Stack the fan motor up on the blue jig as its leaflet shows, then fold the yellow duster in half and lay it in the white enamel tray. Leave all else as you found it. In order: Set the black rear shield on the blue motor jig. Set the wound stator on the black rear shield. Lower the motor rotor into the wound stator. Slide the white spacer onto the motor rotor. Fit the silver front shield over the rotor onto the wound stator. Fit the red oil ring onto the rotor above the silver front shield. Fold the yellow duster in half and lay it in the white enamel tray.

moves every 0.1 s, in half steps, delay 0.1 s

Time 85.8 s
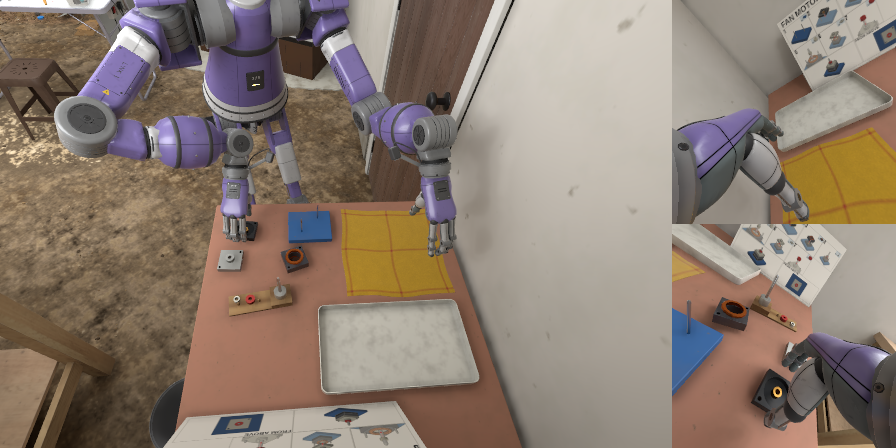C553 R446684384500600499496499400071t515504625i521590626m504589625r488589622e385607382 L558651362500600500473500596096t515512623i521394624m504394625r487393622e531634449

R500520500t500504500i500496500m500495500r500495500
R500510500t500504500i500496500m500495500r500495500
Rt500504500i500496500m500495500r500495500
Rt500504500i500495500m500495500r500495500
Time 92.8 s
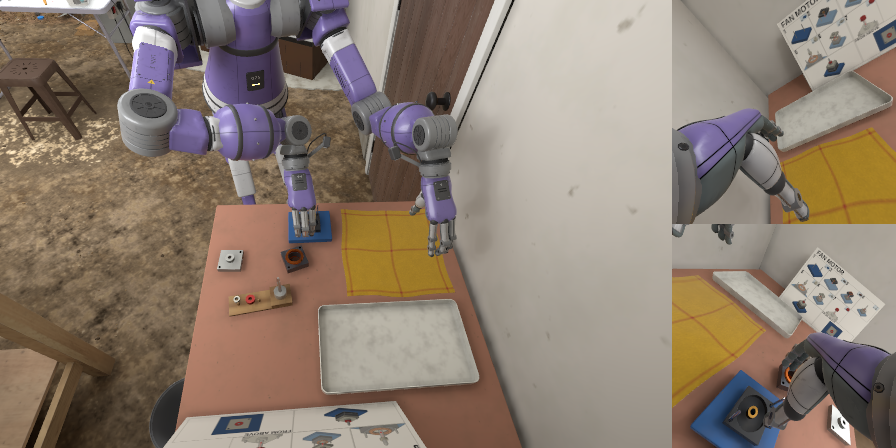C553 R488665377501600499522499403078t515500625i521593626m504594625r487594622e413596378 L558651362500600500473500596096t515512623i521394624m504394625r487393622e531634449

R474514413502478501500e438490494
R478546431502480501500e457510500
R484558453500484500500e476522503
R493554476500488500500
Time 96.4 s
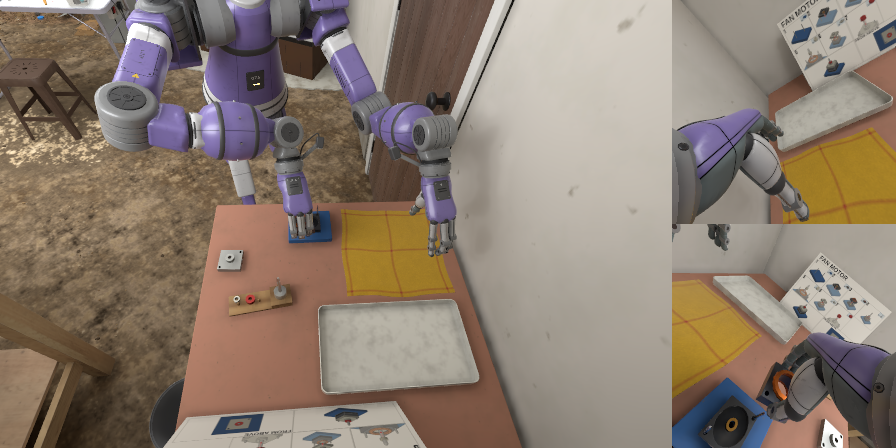C553 R488662379501600500520499402051t516513624i521580625m504578625r487580621e416595378 L558651362500600500473500596096t515512623i521394624m504394625r487393622e531634449

R517512554500518500500e554520513
R512518533500510500500
R504512514t499523496m501493499r501497500
hold
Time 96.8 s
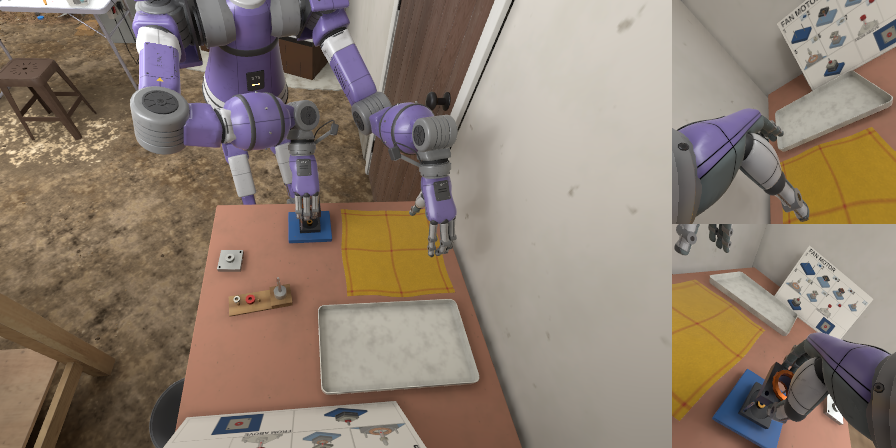C553 R491665389501600499510499401051t516513624i521579625m504578625r487579621e424599380 L558651362500600500473500596096t515512623i521394624m504394625r487393622e531634449

hold
hold
R502498501502502501500
R502500501501504503500
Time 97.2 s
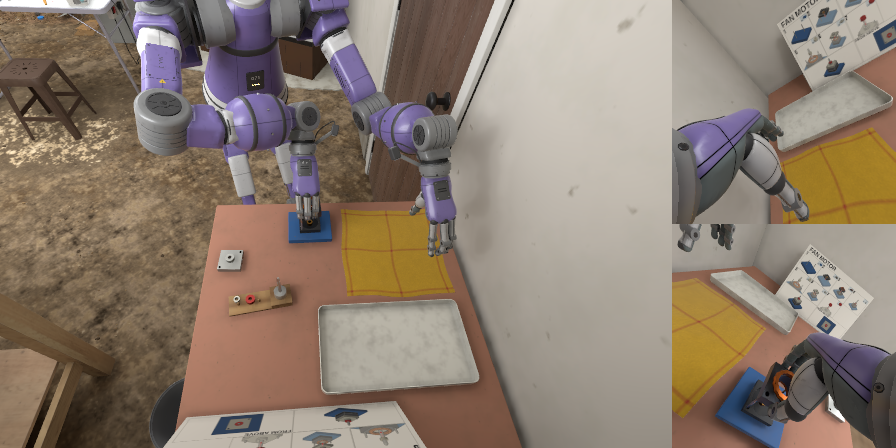C553 R491665389501600499510499401051t515513624i521579625m504579625r488580622e424599380 L558651362500600500473500596096t515512623i521394624m504394625r487393622e531634449

R502502501
R500506500499502502500
R498508499500502500500
R499510502t501523496
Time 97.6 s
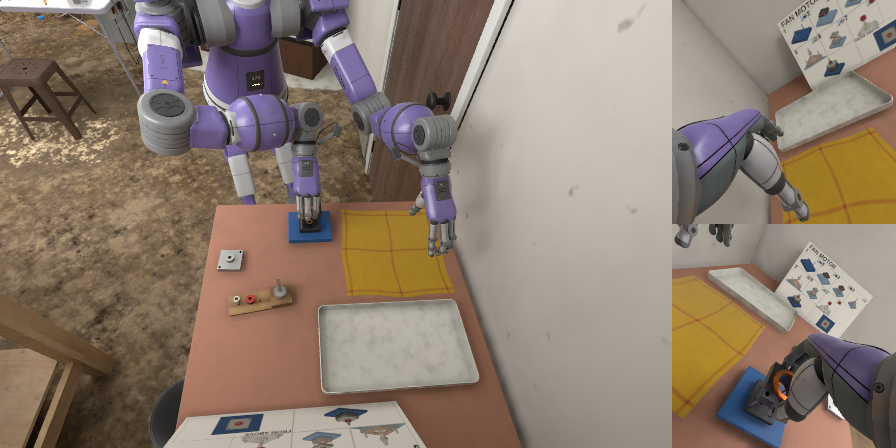C553 R491666389499600500508500400051t515513624i521579625m504579625r488580622e425600381 L558651362500600500473500596096t515512623i521394624m504394625r487393622e531634449

R500510500
R500510500
R500510500
hold
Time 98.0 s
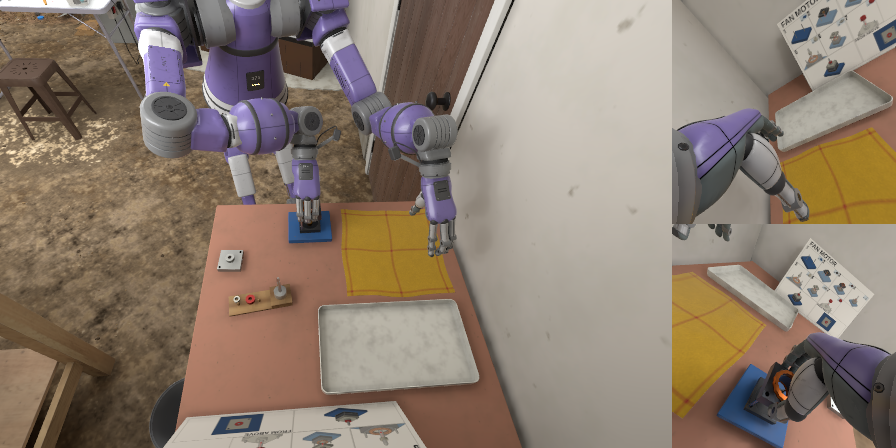C553 R491669389500600500508500400051t515513624i521579625m504579625r488580622e425601381 L558651362500600500473500596096t515512623i521394624m504394625r487393622e531634449

hold
hold
R500510500t502523496
R500524500
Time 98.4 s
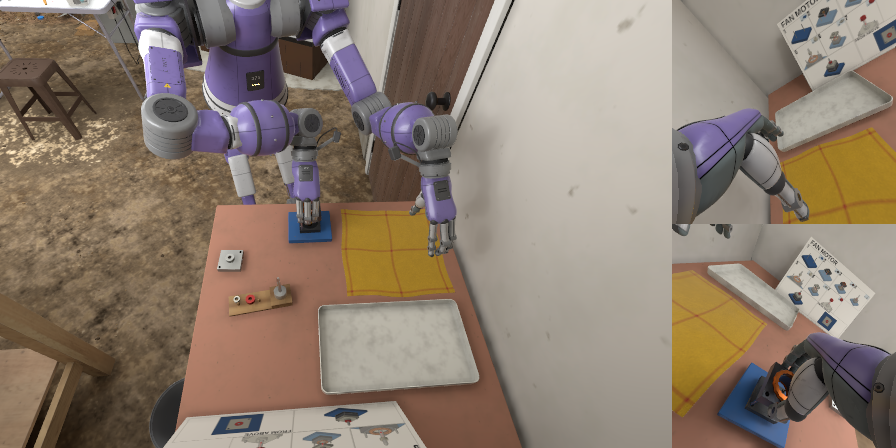C553 R491670389500600500508500400051t515513624i521579625m504579625r488580622e425602381 L558651362500600500473500596096t515512623i521394624m504394625r487393622e531634449

R500534500
R500536500e504516505
R499530502e504512505
R499518502e503508504
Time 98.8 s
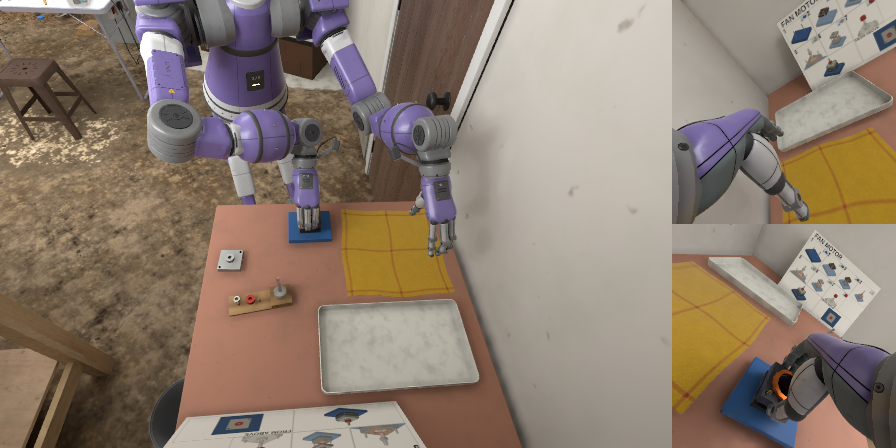C553 R491677389499600500508500400051t516513624i521579625m504578625r488580622e426606382 L558651362500600500473500596096t515512623i521394624m504394625r487393622e531634449

Re502504501
R500500500
hold
hold
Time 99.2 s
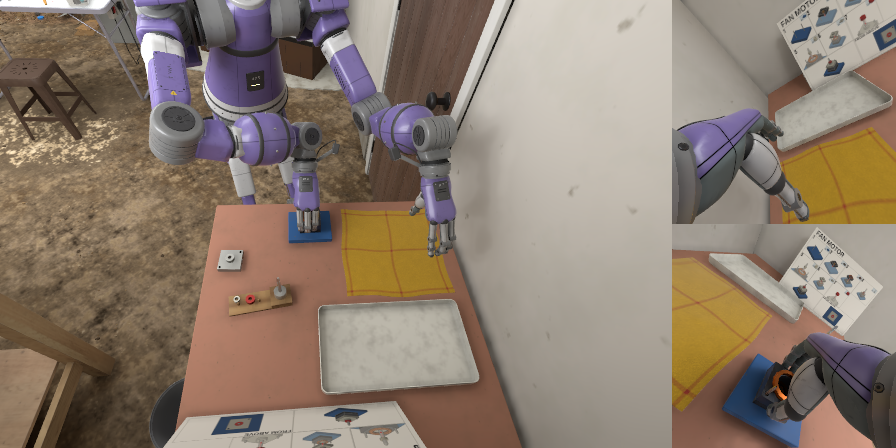C553 R491679389500600500508500400051t516513624i521579625m504578625r488580622e426606382 L558651362500600500473500596096t515512623i521394624m504394625r487393622e531634448

R500502500t501517498i499490499m500495499r500497500
Rt500506500i500497500m500498500r500499500
Rt500499500i500501500m500501500r500501500
Rt500499500i500501500m500501500r500502500
Rt500498500i500502500m500502500r500502500
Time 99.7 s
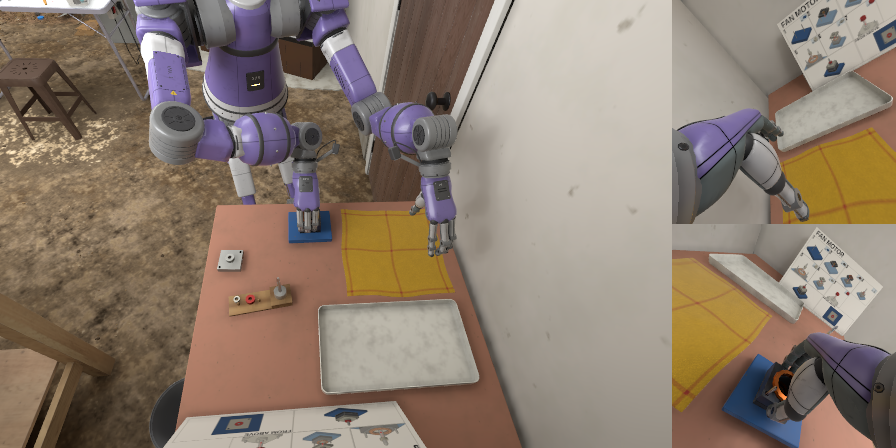C553 R491679389500600500508500400055t516511625i521581625m504580625r488581622e426607382 L558651362500600500473500596096t515512623i521394624m504394625r487393622e531634448

R500498500t500498500i500502500m500503500r500503500
R500486500t500495500i500506500m500506500r500506500
R500468500t500491500i500510500m500511500r500510500
R500450500t499490500i500510500m500511500r500510500
R500438500e498462492
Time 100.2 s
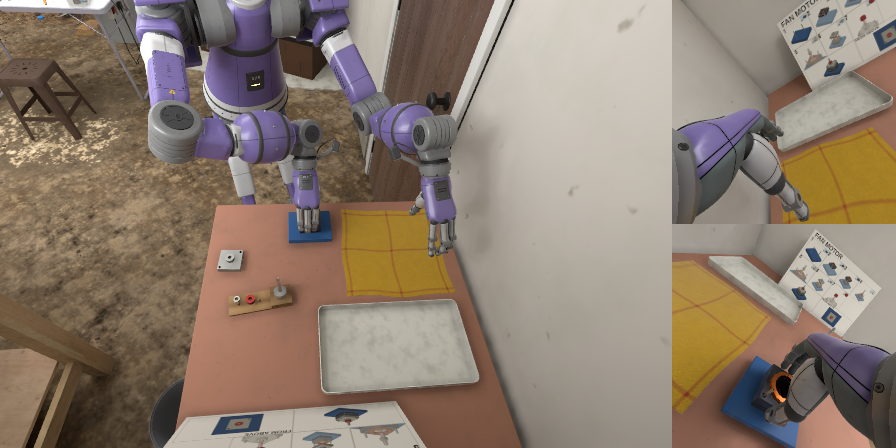C553 R491675389500600500508500400069t516504625i521589626m504588626r488589622e425604381 L558651362500600500473500596096t515512623i521394624m504394625r487393622e531634448

R500428500e498454492
R500424500e496454491
R500434500e497464494
R500450500t500501500
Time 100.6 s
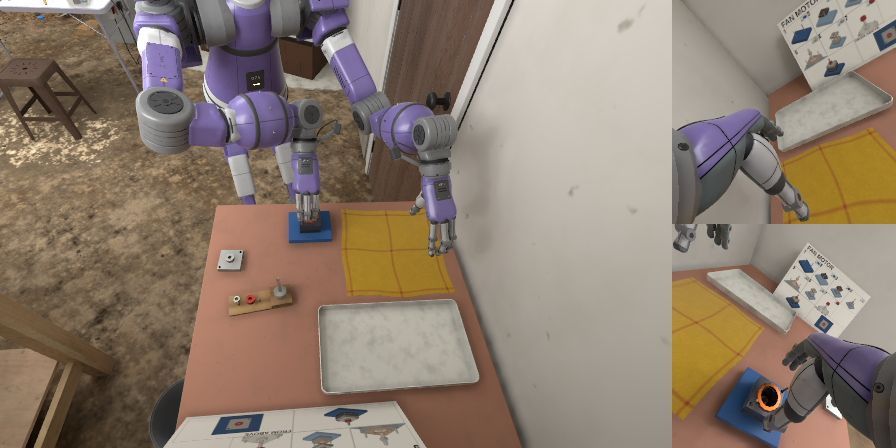C553 R491660389500600500508500400079t515499625i521593625m504593626r488594622e424595380 L558651362500600500473500596096t515512623i521394624m504394625r487393622e531634449

R500470500
hold
hold
hold
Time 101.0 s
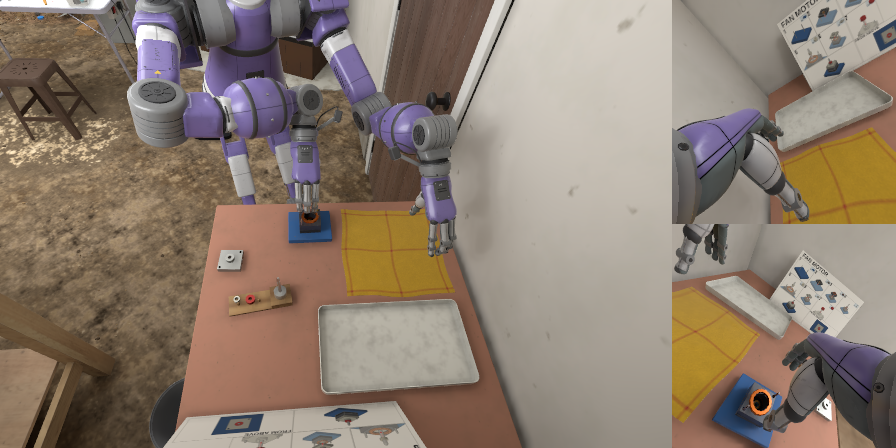C553 R491655389500600500507500400079t515500625i521593625m504593625r488594622e424593379 L558651362500600500473500596096t515512623i521394624m504394625r487393622e531634449

Ri499501500m500499500
Rt500497500i498504500m500487497r500493499
Rt500493500i496508500m500464483r500473492
Rt500490499i495510499m501456463r501449467
Rt500491498i496507498m502465458r502455450
Rm502485470
